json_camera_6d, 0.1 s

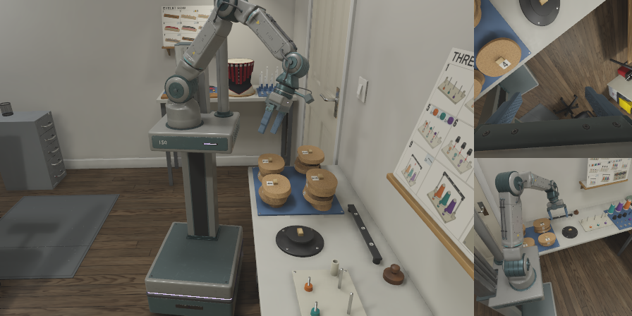R 105 -94 1161, -37 90 23, -41 6 -91, 110. Base. Camera 740, -2 -91 -42
{"arm": {"position": [0.105, -0.094, 1.161], "rotation": [0.831, 0.433, -0.350, -0.414, 0.061, -0.908], "gripper": 0.110}, "base": [0.000, 0.000, 0.000]}

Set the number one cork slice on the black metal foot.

{"arm": {"position": [0.164, -0.060, 1.189], "rotation": [0.910, 0.348, -0.226, -0.289, 0.140, -0.947], "gripper": 0.110}, "base": [0.000, 0.000, 0.000]}
